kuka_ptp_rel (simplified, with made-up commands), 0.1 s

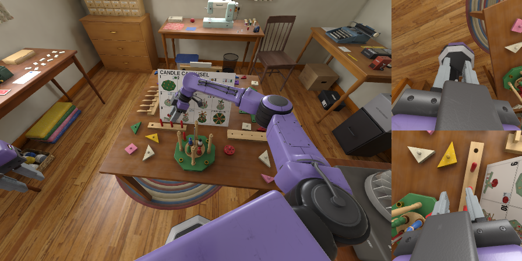R joints 83 34 92 69 -49 -78 -30, 630 -116 892, 7 49 -87, 99 -16 0, 35. L joints 131 78 69 120 60 128 -154, 402 329 1050, 0 0 -100, 50 -87 0, 27. Torso joints 716. Base. Camera 119 -29 1425, 56 -24 -79, -39 -92 0

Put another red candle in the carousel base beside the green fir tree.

R: PTP_REL {A1 0.52, A2 -1.00, A3 -1.39, A4 -0.13, A5 -2.19, A6 2.85, A7 4.10}
R: GRIP(34.5)
